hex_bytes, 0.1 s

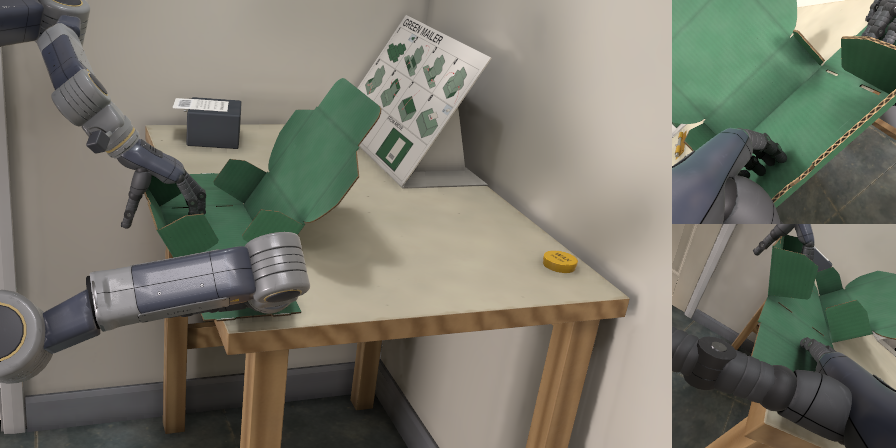R -61 620 1005, -1 99 17, -16 -17 97, 96, tips 122 2 32, 27 144 96, 4 156 98, -17 146 97, -40 122 85. L -231 577 1283, 7 100 2, -98 7 -19, 95, tips 15 14 123, 21 -93 125, 4 -100 124, -12 -94 122, -27 -91 108. Base. Camera 1389, 4 40 92, 100 -9 0

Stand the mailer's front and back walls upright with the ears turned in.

80080080080080080000080080080080080080080080080080081E7DC8008008008027E97F67DE80080131E80080080080080E80080080080080080080080080F7FF800800800
